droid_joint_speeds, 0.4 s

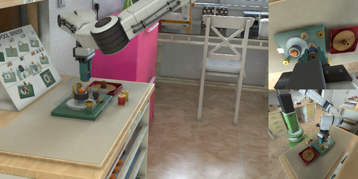R joints -44 60 91 97 -60 -93 -52, 761 -82 120, -1 0 -100, 0 -100 0, 31. Torso joints 513. Base. Camera 281 1294 554, 19 -93 -32, -98 -21 3

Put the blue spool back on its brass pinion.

[-0.01, 0.05, -0.06, -0.30, -0.05, 0.10, 0.29, 1.00, -0.001, 0.000, 0.000, 0.000]
